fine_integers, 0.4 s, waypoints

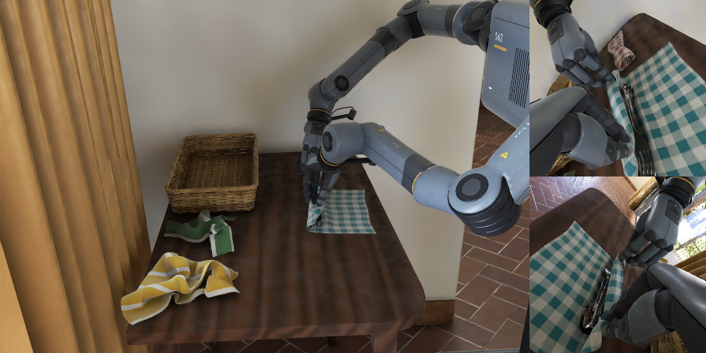R 498 -264 74, 19 0 -98, 18 98 4, 0, tips 15 38 124, 24 49 124, 6 51 125, -13 48 121. L 502 -115 69, 19 -1 -98, -13 99 -3, 0, tips 15 -41 124, 24 -52 125, 6 -47 125, -13 -47 121. Base. Camera 646 1064 648, -1 -92 -40, -100 3 -4
49830,-26376,7400,2747,29399,265,0,1546,3830,12418,2362,4878,12430,560,5126,12544,-1264,4794,12119,50195,-11455,6881,-1996,29428,-291,0,1546,-4062,12382,2391,-5223,12548,560,-4718,12453,-1258,-4731,12113,0,0,0

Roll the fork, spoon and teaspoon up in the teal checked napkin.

48066,-26500,5526,2584,28008,353,0,1920,6063,11553,2270,3677,11966,560,4279,12108,-1315,4860,12118,48251,-11257,4762,-1768,28117,-361,0,1925,-6234,11496,2294,-3554,11854,560,-4204,12176,-1310,-4797,12113,0,0,4
